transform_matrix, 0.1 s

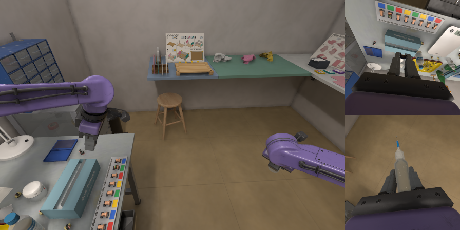R 496 -439 147, 36 -48 -80, -79 -61 0, 34. L 527 238 266, 0 35 -94, -100 -2 0, 17. Base. Camera 137 -7 668, 80 -6 -60, -7 -100 0
right matrix: 0.489 -0.793 0.363 0.496 -0.632 -0.609 -0.479 -0.439 0.601 0.005 -0.799 0.147; gripper: 0.034
left matrix: 0.017 -1.000 -0.005 0.527 -0.938 -0.017 0.347 0.238 -0.347 -0.001 -0.938 0.266; gripper: 0.017
base: 0.000 0.000 0.000

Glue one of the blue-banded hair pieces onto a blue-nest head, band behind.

right gripper: 0.033
left matrix: 0.017 -1.000 -0.005 0.544 -0.938 -0.017 0.347 0.236 -0.347 -0.001 -0.938 0.235; gripper: 0.013
